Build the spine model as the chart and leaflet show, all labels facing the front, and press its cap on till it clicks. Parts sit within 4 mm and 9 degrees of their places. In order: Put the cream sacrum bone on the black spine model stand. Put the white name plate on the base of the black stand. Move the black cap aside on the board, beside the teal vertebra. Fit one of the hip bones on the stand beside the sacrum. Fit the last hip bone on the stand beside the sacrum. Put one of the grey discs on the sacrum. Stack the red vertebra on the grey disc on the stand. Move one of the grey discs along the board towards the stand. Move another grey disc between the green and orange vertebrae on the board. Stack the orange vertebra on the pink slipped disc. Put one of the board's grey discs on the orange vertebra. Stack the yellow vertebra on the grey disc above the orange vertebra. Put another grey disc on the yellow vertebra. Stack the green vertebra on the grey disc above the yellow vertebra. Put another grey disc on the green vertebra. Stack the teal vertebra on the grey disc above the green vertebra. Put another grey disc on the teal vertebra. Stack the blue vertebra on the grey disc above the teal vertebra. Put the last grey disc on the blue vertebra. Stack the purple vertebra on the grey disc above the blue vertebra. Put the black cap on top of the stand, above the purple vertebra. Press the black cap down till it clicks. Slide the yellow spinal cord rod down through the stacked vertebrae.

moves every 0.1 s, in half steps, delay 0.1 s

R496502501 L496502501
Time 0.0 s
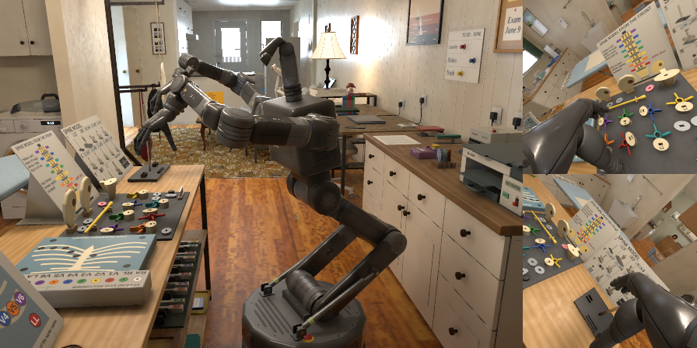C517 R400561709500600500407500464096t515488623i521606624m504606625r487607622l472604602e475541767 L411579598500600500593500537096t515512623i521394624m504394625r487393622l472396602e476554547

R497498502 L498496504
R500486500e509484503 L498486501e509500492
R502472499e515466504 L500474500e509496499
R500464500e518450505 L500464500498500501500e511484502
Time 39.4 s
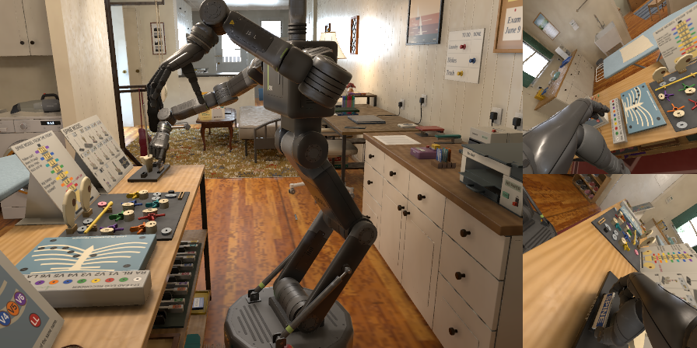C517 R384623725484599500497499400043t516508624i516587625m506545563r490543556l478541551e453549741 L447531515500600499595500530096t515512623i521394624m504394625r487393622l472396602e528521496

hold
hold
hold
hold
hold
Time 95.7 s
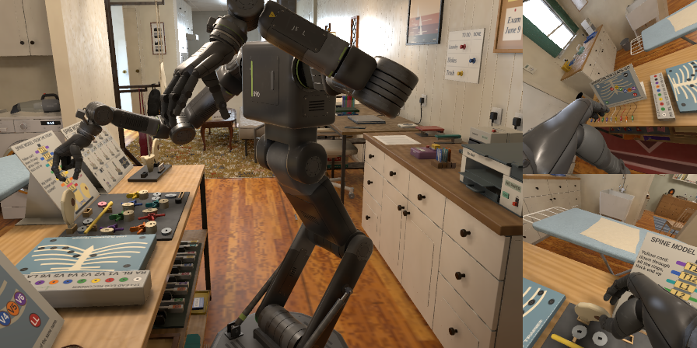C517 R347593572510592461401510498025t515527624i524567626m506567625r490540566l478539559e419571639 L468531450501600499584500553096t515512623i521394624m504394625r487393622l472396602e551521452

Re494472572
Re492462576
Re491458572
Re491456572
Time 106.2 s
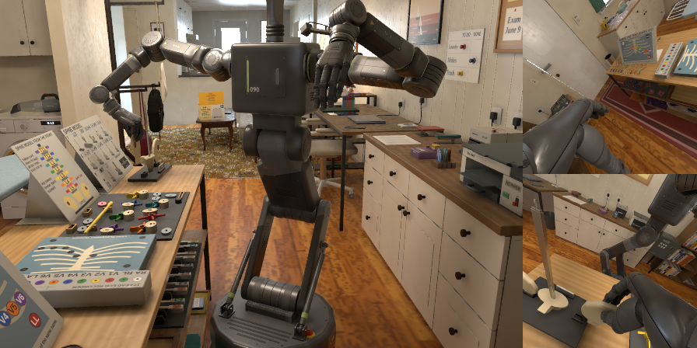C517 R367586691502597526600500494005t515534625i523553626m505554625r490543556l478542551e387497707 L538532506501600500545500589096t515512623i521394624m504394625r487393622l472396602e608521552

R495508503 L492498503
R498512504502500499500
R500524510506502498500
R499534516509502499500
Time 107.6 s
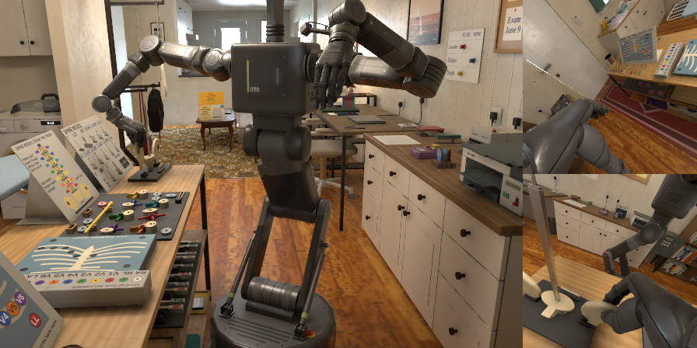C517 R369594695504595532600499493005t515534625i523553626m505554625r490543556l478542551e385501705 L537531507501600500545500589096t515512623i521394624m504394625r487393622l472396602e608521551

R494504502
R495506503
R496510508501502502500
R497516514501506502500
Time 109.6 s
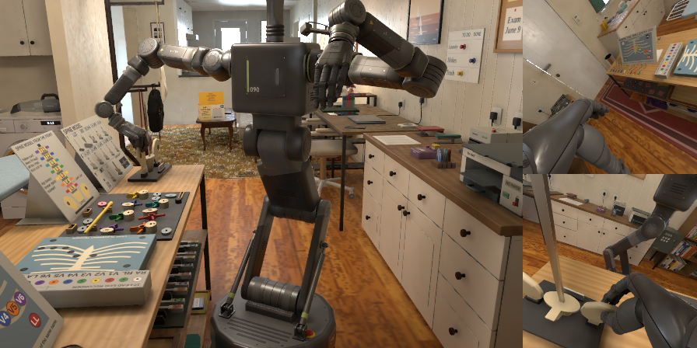C517 R369600700505594533599499488005t515534624i525552625m507554625r490543556l478542551e384504704 L537531507501600500545500589096t515512623i521394624m504394625r487393622l472396602e608521551

hold
R493506500
R493510500
R494516499
R496524501
R496522501
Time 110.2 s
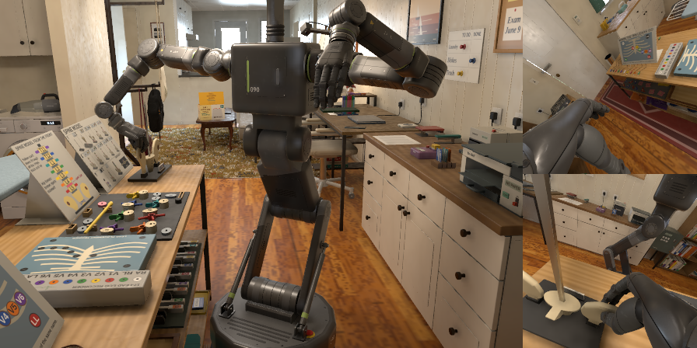C517 R369602700505594533599499488005t515534624i525552625m507554625r490543556l478542551e384505704 L537531507501600500545500589096t515512623i521394624m504394625r487393622l472396602e608521551

Rt504525491i494484492m498494497
R493506500
hold
hold
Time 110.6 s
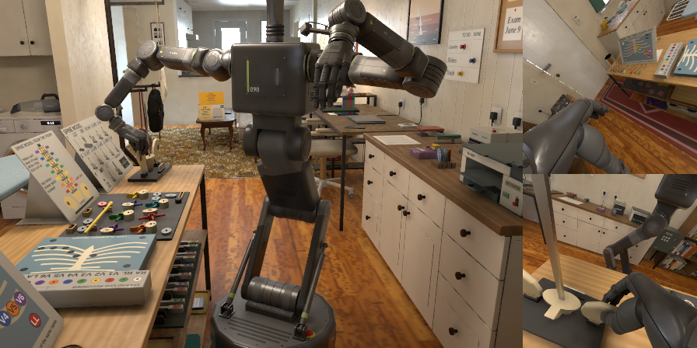C517 R369603700504594533599499488005t515533625i525552625m506554625r490543556l478542551e383506703 L537531507501600500545500589096t515512623i521394624m504394625r487393622l472396602e607521551

hold
Rt502514496i497492497m500497499
Rt500500499i500499500m500499500
Rt500499500i500501500m500501500
Rt500498500i500501500m500502500
Rt500499500i500502500m500503500
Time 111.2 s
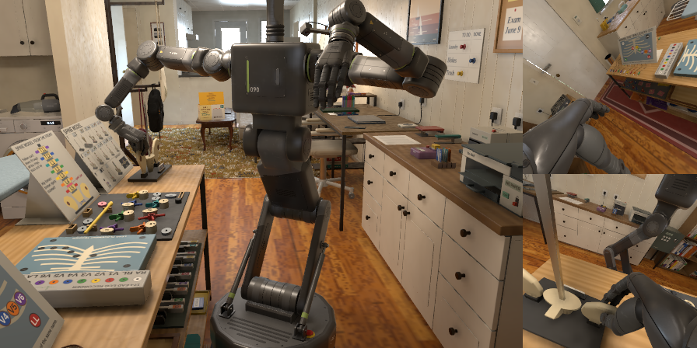C517 R369603700504594533599499489009t515531625i525553626m505555625r490543556l478542551e383506703 L537531507501600500545500589096t515512623i521394624m504394625r487393622l472396602e607521551

Rt500498500i500503500m500503500
Rt500496500i500510500m500507500r500499504l500498503
Rt500498500i499509500l500499503
Rt500500499m501505500r500498507l501498506
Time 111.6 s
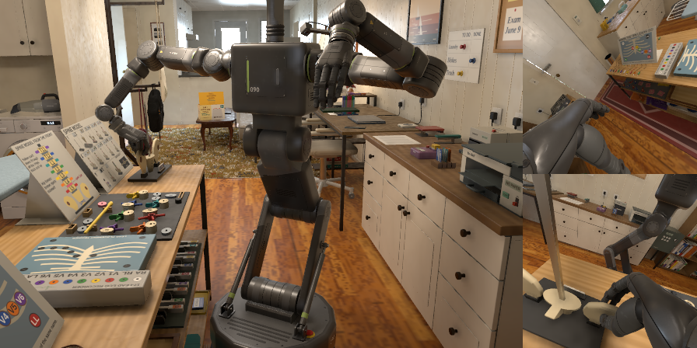C517 R369603700504594533599499489019t515528625i525561625m505562625r490542558l478541553e383506703 L537531507501600500545500589096t515512623i521394624m504394625r487393622l472396602e608521551

Rt500502499r500499504l500500504
hold
R494502499t500501500r500500502l500500502
R494496499
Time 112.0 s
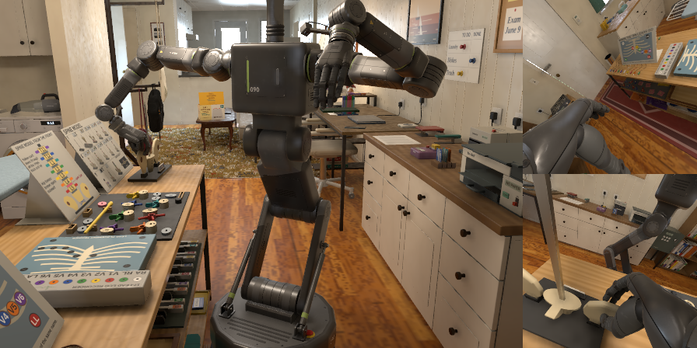C517 R369603700504594533599499489019t515529624i524564626m506564625r490541563l478540557e383506704 L537531507501600500545500589096t515512623i521394624m504394625r487393622l472396602e608521551

R494486499r500500502
R494474499r500500502l500500501
R493464497
R493462500l501499501
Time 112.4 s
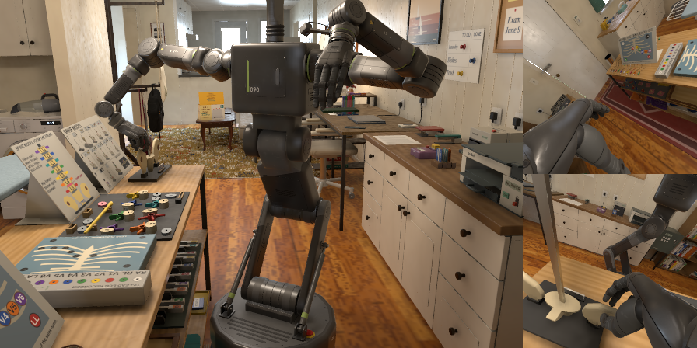C517 R369597700504594533599500489019t515530624i524564626m506564625r490541565l478540559e385502705 L537531507501600500545500589096t515512623i521394624m504394625r487393622l472396602e608521551

R494470499
R494482499
hold
hold
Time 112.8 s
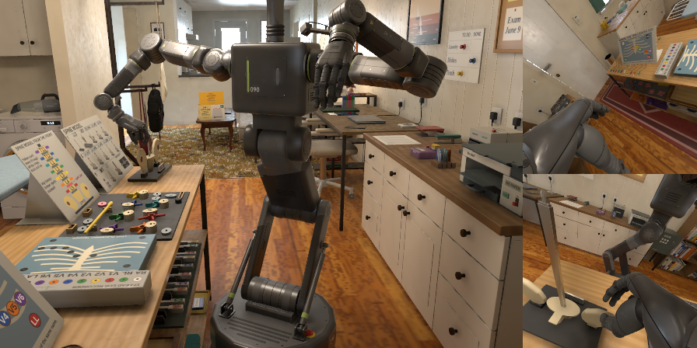C517 R369592700504594533599499489019t515530624i524564626m506564625r490541566l479539559e386499706 L537531507501600500545500589096t515512623i521394624m504394625r487393622l472396602e607521551

hold
Rt500499501i499502501
Rt500490502i499513502m499494496
Rt500476502i497527502m499482477
Rt501466500i494535499m499480461
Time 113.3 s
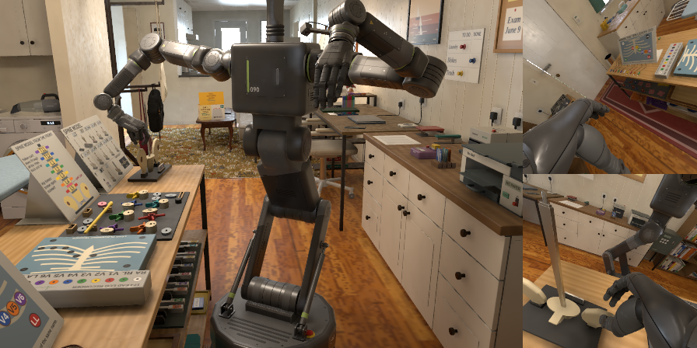C517 R369592700504594533599499489031t515520626i523576628m505556618r490541566l479539559e386499706 L537531507501600500545500589096t515512623i521394624m504394625r487393622l472396602e607521551

Rt500467497i494529496m501488458
Ri494516495m501496475
hold
Rm500500495
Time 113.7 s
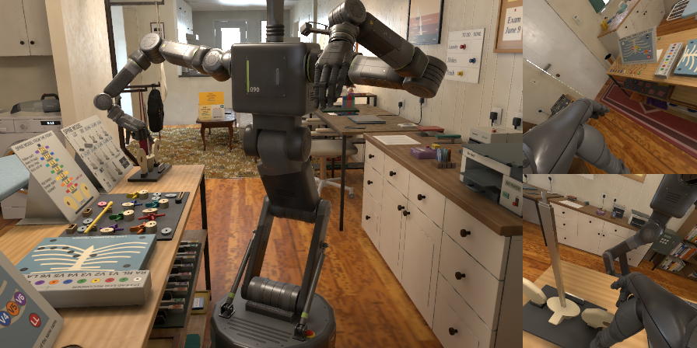C517 R369592700505594533599499489069t515489623i516602625m506542578r490541566l479539559e386499706 L537531507501600500545500589096t515512623i521394624m504394625r487393622l472396602e607521551

Rm500501496
hold
hold
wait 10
R495504493t501510501i500496500
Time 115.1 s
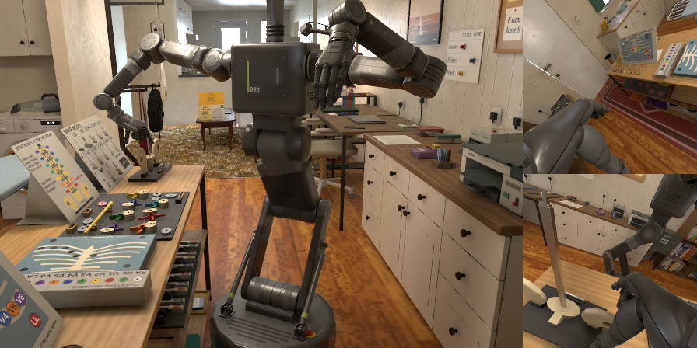C517 R369592700504594533599499489070t515488623i515601625m506543574r490541566l479539559e386499706 L537531507501600500545500589096t515512623i521394624m504394625r487393622l472396602e607521551

R500508483500502500500t501515501i500490500
R510516462502504499500t500515499i499490500
R519524436502506499500t500512494i500494499
R528532410503508501500t500512487i500493491
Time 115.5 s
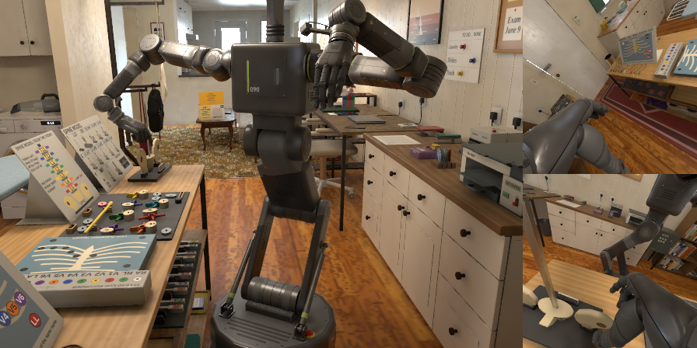C517 R373596690506594534599499485045t515507621i515590626m506543574r490541566l479539559e385501705 L537531507501600500545500589096t515512623i521394624m504394625r487393622l472396602e607521551

R536536394504510499500t501511485i501490484
R542538385504510499500t500505491i501490483
R541538387504510499500t500505494i500496491
R534536398503510498500i500497496
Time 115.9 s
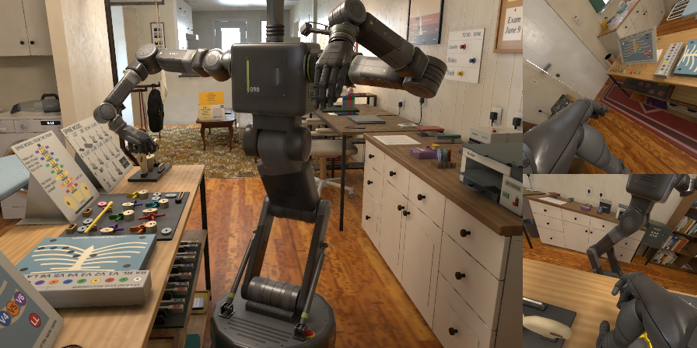C517 R382602669508593537598500479031t516515609i516578609m506543574r490541566l479539559e381513700 L537531507501600500545500589096t515512623i521394624m504394625r487393622l472396602e607521551

R528532415502508499500t500502500i500499501
R517522440t500507498i501493497m500500498r500500498l500500498
R510516462500502500500t500502499i500500499m500500501r500500501l500500501
R504510478500502500500t501505498i501495498m500500499r500500499l500500499
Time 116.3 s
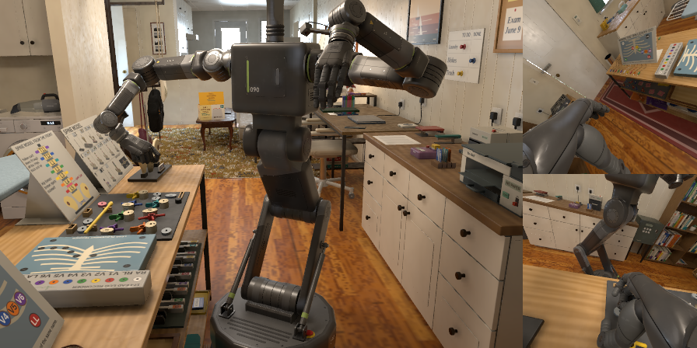C517 R387606656510592538597499475023t516521607i517574607m506543573r490541565l479539558e379522695 L537531507501600500545500589096t515512623i521394624m504394625r487393622l472396602e608521552

R499508488t500497500i500502501m500500501r500500501l500500501
hold
hold
hold
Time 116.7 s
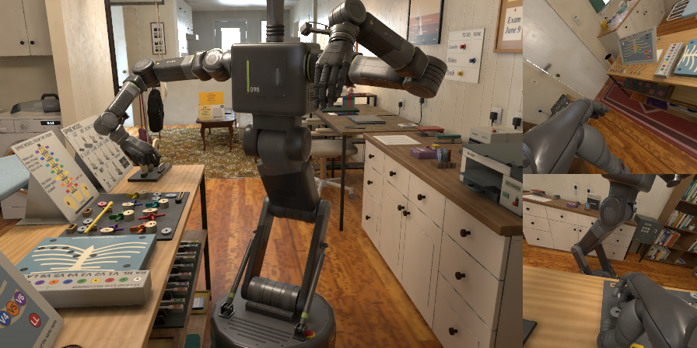C517 R388607654510592538597500474026t516518607i517575608m506543574r490540566l479539559e379523694 L537531507501600500545500589096t515512623i521394624m504394625r487393622l472396602e608521552

hold
B501501494
B503503484
B504506472
B506509462
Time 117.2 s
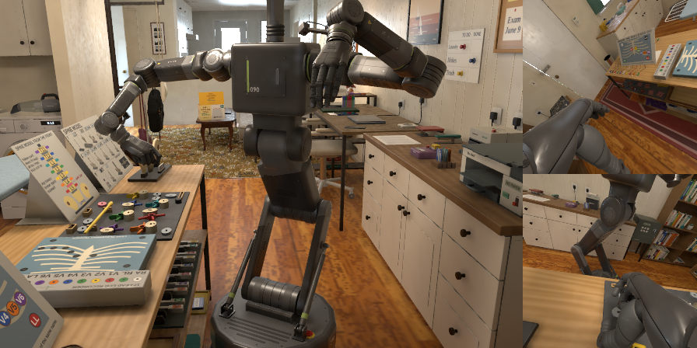C517 R389607658512592537595499470027t516518607i517575608m506543574r490540566l479539559e382523699 L532531504501600499549500587096t515512623i521394624m504394625r487393622l472396602e604521545

B508511452
B510513443
B511514436
B512515430
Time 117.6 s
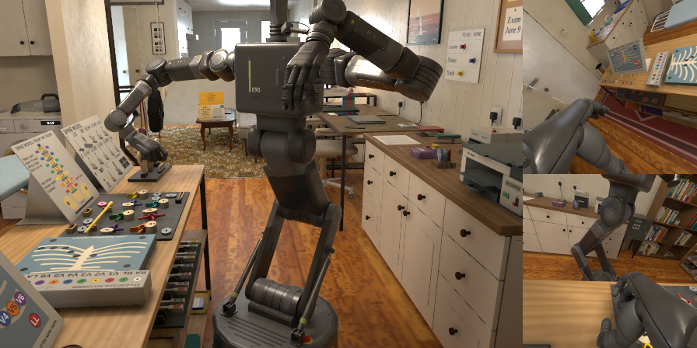C517 R395606669517592535590499457027t516518607i517575608m506543574r490540566l479539559e397523712 L515531497501600499561500579096t515512623i521394624m504394625r487393622l472396602e590521524

B514515424
B515515422
B514516422
B513517424
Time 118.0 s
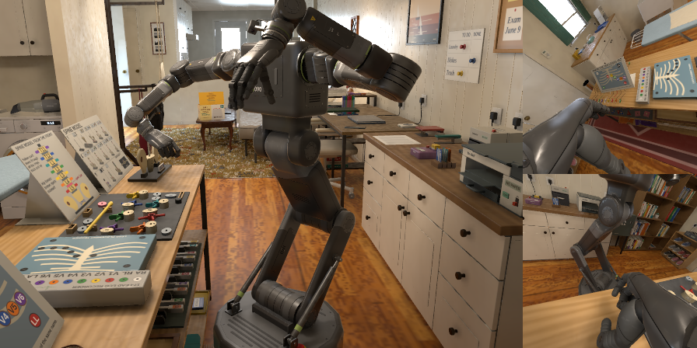C517 R410607688526592529576499435027t516518607i517575608m506543574r490540566l479539559e418525726 L480531491501600499579500561096t515512623i521394624m504394625r487393622l472396602e563522499

B512517428
B511516433
B510514438
B509512445
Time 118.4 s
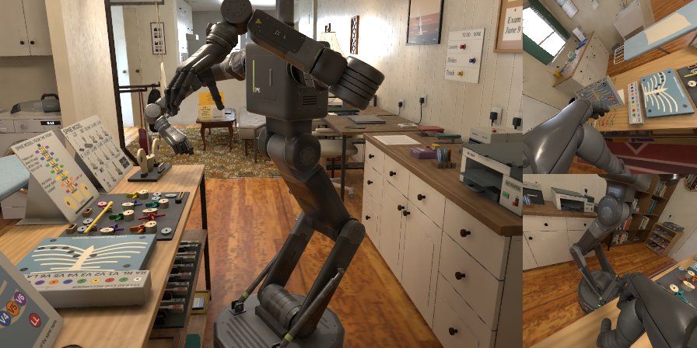C517 R423606697531592524562500422027t516518607i517575608m506543574r490540566l479539559e441525735 L456531490501600499589500545096t515512623i521394624m504394625r487393622l472396602e535521483

B508510453
B506508464
B504505476
B502503486
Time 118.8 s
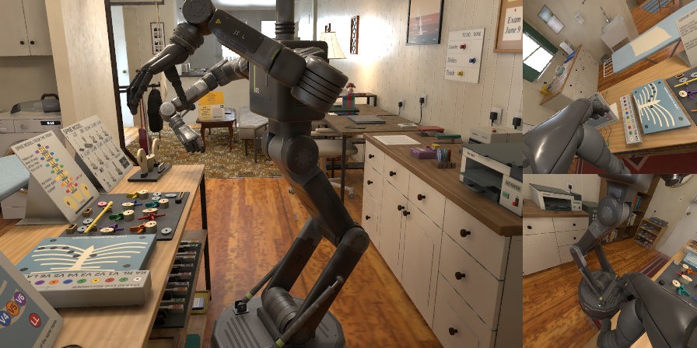C517 R433607703534592520552499414027t516518607i517575608m506543574r490540566l479539559e455525737 L438532493501600499594499533096t515512623i521394624m504394625r487393622l472396602e518521476

L497498499
hold
hold
hold
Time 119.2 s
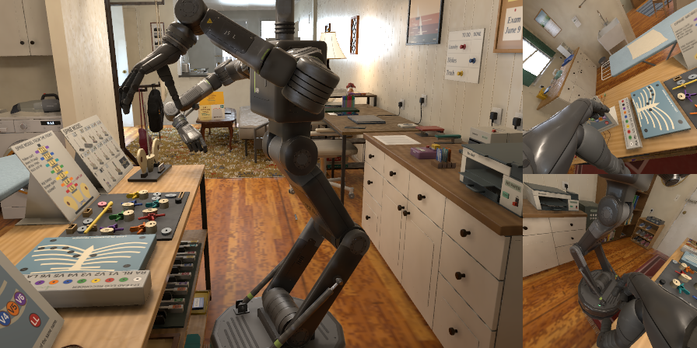C517 R435607704534592519550499414027t516518607i517575608m506543574r490540566l479539559e456525738 L436531494501600499595500531096t515512623i521394624m504394625r487393622l472396602e517521476

hold
hold
hold
hold
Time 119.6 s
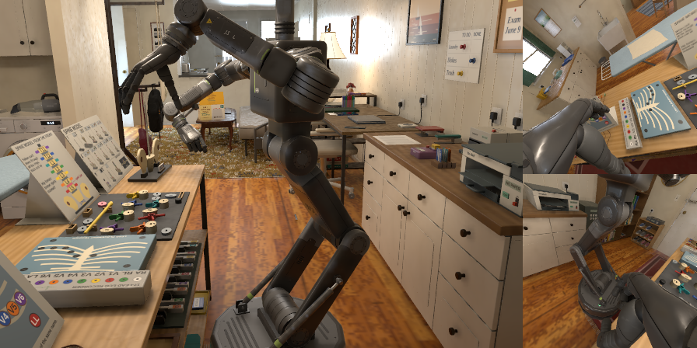C517 R435607704534592519550499414027t516518607i517575608m506543574r490540566l479539559e456525737 L436531494501600499595500531096t515512623i521394624m504394625r487393622l472396602e517521476

R493504490 L496504498500500500500
R487508478502502499500
R474516452502504499500
R463524426501506497500 L495500496
R452532399501510497500
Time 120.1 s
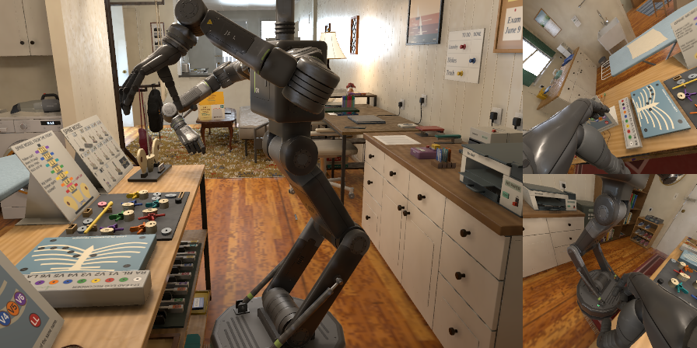C517 R432608697535592519549500413027t516518607i517575608m506543574r490540566l479539559e451532734 L436532495501600498595500531096t515512623i521394624m504394625r487393622l472396602e517522476

R445536382502512496500
R442538375502514496500
R443540372503514498500
R442540375503514498500
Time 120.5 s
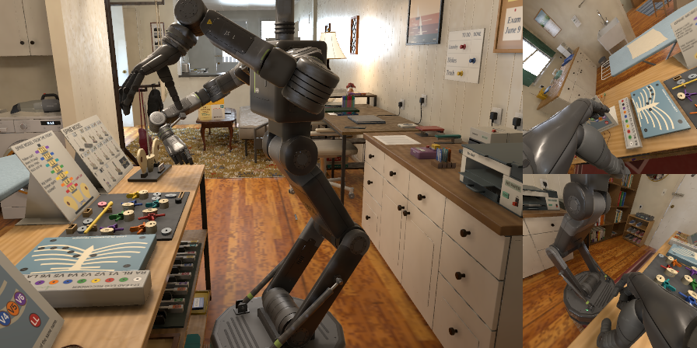C517 R422615672540590517540499409027t516518607i517575608m506543574r490540566l479539559e440548720 L436532495501600498595499531096t515512623i521394624m504394625r487393622l472396602e517522476

R443540376502514496500e466536444
R446536387501512497500
R450532401502510499500
R461526427502508499500
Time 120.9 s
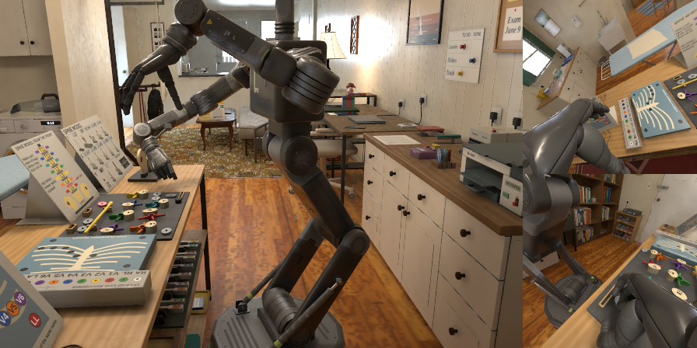C517 R411621646544588515532500405027t516518607i517575608m506543574r490540566l479539559e430557701 L436532494501600498595500531096t515512623i521394624m504394625r487393622l472396602e518521476

R471520452
R482514474
R488510489
R491508497
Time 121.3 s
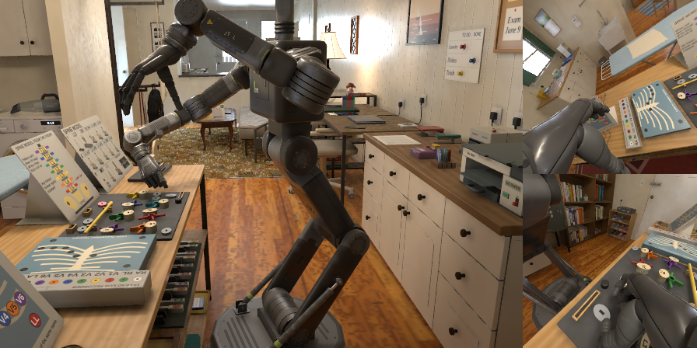C517 R408624637545588514530500404027t516518607i517575608m506543574r490540566l479539559e427559694 L436532494501600499595500531096t515512623i521394624m504394625r487393622l472396602e518521476

hold
R491506501500502500500
hold
R493508500
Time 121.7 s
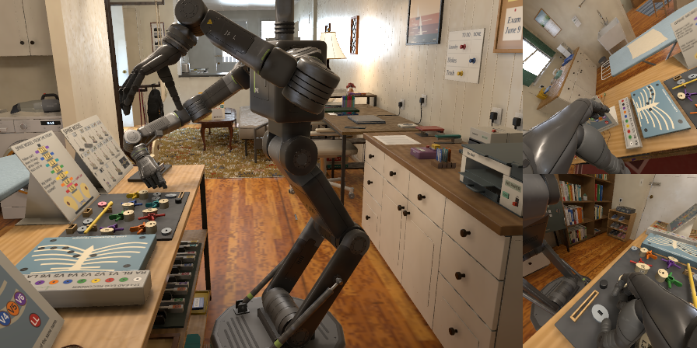C517 R407624637545588514529500404027t516518607i517575608m506543574r490540566l479539559e427559694 L436532494501600499595500531096t515512623i521394624m504394625r487393622l472396602e518521476

R494512499
R498518501500498500500
R506534505500496500500
R513548508498494501500
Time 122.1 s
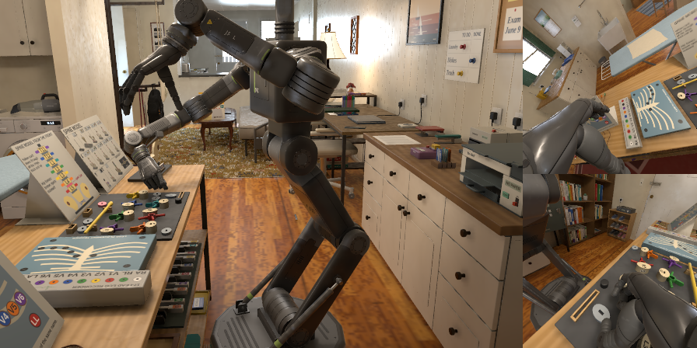C517 R409627637545588514530500405027t516518607i517575608m506543574r490540566l479539559e428561693 L436532494501600499595500531096t515512623i521394624m504394625r487393622l472396602e518521476

R512552506
R505546504t500503500i500497500
R498534501t501505500i500495500
R494522502
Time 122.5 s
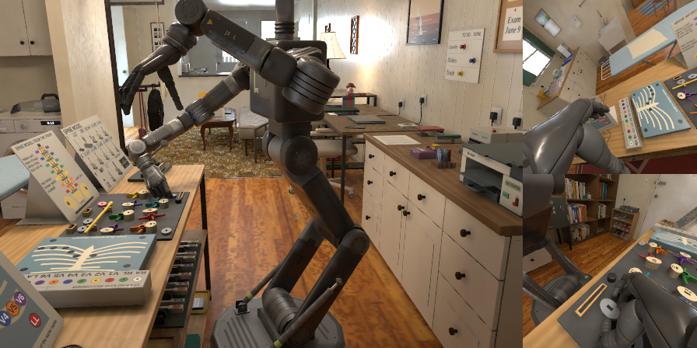C517 R412635638544588514532499405022t516521607i517572608m506543574r490540566l479539559e430564692 L436532494501600499595500531096t515512623i521394624m504394625r487393622l472396602e518521476

R493512500i501495500
Ri501495500
Rt500501500i501495500
Rt500503500i500495500
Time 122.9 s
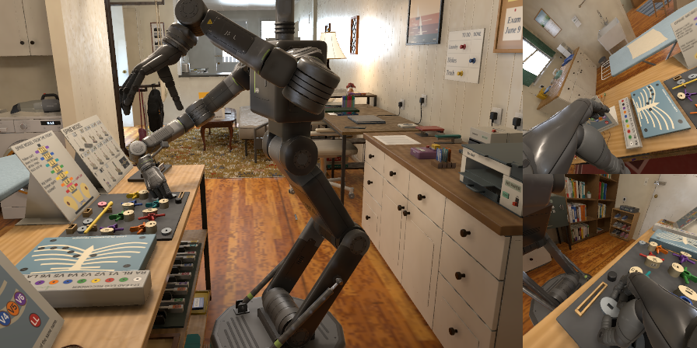C517 R412635638544589514532499405017t517523607i518567608m506543574r490540566l479539559e430564692 L436532494501600499595500531096t515512623i521394624m504394625r487393622l472396602e518521476

Rt500500499i500499499
Rt500502498i500497498m500500498r500500499l500500499
Rt500505498i501495497m500500497r500500497l500500497
R494502502m500500497l501500497
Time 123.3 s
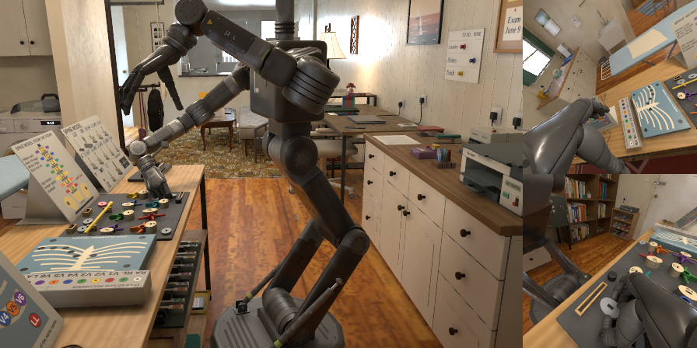C517 R412635638544589514532499405016t517525606i517566607m506543572r490540564l479539557e430564692 L436532494501600499595500531096t515512623i521394624m504394625r487393622l472396602e518521476

R492490506t500506499i501494498m500500497r500500497
R482468520502506499500t501504499m500500497r500500497l501501498
R473446538502516499500t500502499i500496499m500500497l500500498e519454591
R463426562500528500500t500501499m500500497r500500497l500500498e530438613
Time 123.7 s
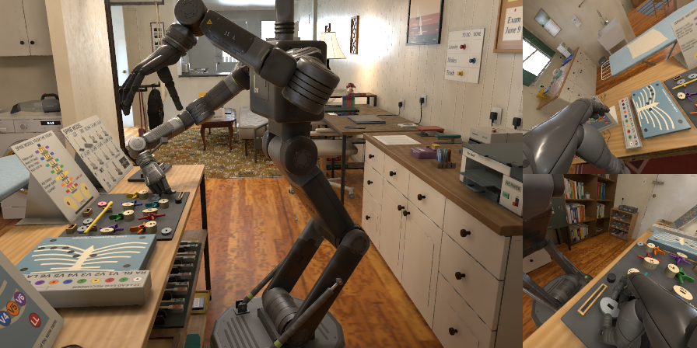C517 R410628642545589513527500404015t517525606i517567608m506544569r491540561l479540555e430560698 L436532494501600499595500531096t515512623i521394624m504394625r487393622l472396602e518522476

R457416578500536500500m500500497r499501498l500501498e543430621
R453412586500542500500m500501498l500501499e552424620
R453412586501544497500t500502499i501495498
R452410589501546497500t500503499i501494498m500501499r500501499l500501499
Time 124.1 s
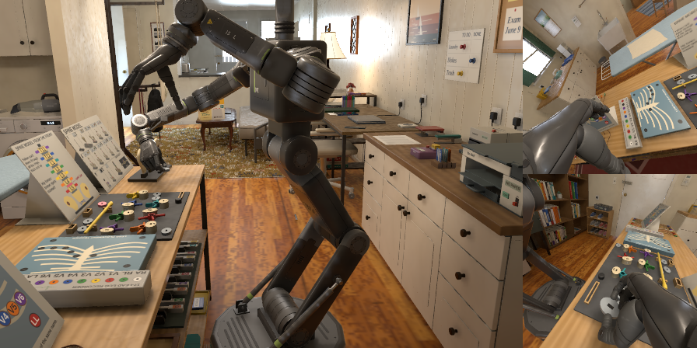C517 R401608659546589499498500400016t517525606i517567608m506544566r490541559l479540553e436548716 L436532495501600498595500531096t515512623i521394624m504394625r487393622l472396602e518521476

R451410587500548500500t500502499i501495498
R451412587500548500500
R451410587500550500500t500501499i501496499
R451412587500550500500m500499501l500499501
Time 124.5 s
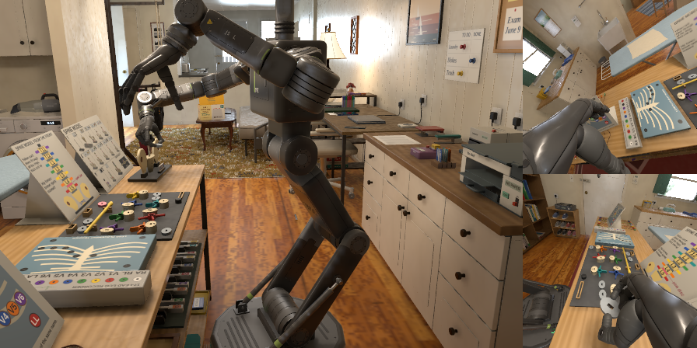C517 R391585679542589481458501409016t517525606i518567608m506545565r490542558l478541553e444535729 L436532495501600498595500531096t515512623i521394624m504394625r487393622l472396602e518521476

R451408590500550500500r500500501
R451408590500550500500
R451410587500550500500
R449412591500548500500m500500501
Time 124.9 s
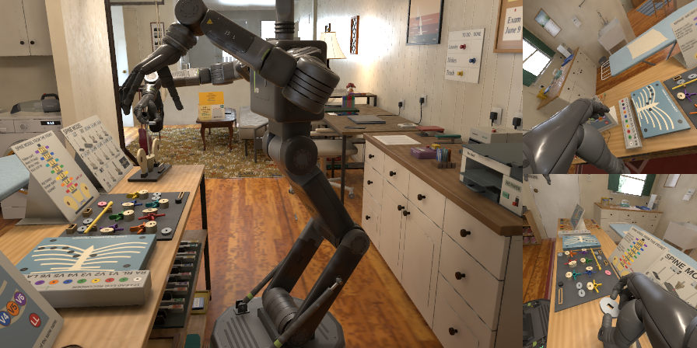C517 R383568695534588468431501427015t517525606i518567608m506544566r490542559l478540554e451524735 L436532495501600498595500531096t515512623i521394624m504394625r487393622l472396602e518521476

R447416595501546502500
R446428601501544502500
R443440608501542502500
R444466602501536502500
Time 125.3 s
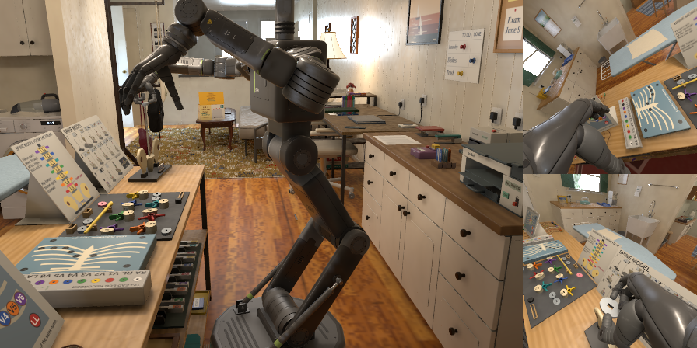C517 R373552715522588458411500455015t517525606i518567608m506544567r490542559l478540554e452521736 L436532495501600498595500531096t515512623i521394624m504394625r487393622l472396602e517521476

R448488590501528502500t500502499i500495498m500500499
R459500570500520500500t500503499i500494498m500501498r500500499l501501499
R468502549503512501500r500501498
R477504533503506501500m500501498l500501498
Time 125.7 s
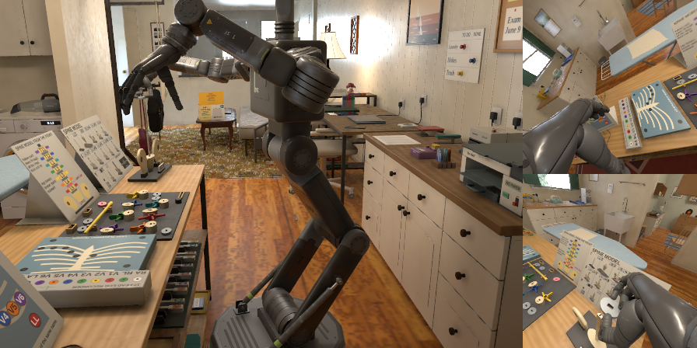C517 R366550730514588456405500470016t517525607i517567608m506545565r490542558l479541553e446523733 L436532495501600498595500531096t515512623i521394624m504394625r487393622l472396602e517521476

R484504519t500502499i501495498m500500498r500501498
R488502511500502500500t500501499i501496498m501500500r499500500l500499500
R488502508m500499501r500499501
Rm500499502r500499502l501499502
